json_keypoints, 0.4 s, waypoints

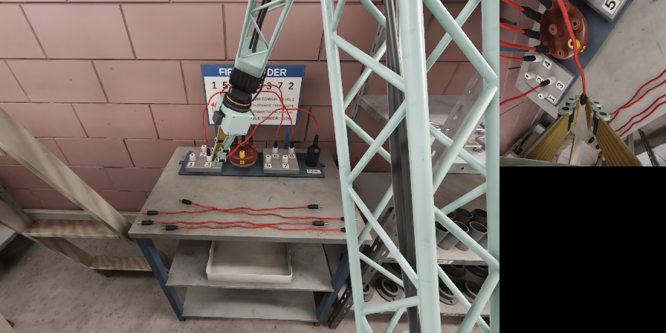R 758 173 138, 16 33 -93, -95 -22 -24, 15. Base. Head -12 37. Camera 65 192 612, 78 -17 -60, -21 -98 0
{"arm": {"points": [739.6, 133.8, 250.2, 775.0, 176.7, 142.4, 741.6, 168.9, 134.1]}, "base": [0.0, 0.0, 0.000], "head": [-0.211, 0.643]}

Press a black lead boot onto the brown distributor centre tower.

{"arm": {"points": [710.0, 166.9, 289.0, 767.9, 164.3, 183.4, 750.8, 156.0, 176.2]}, "base": [0.0, -0.1, 0.000], "head": [-0.212, 0.643]}
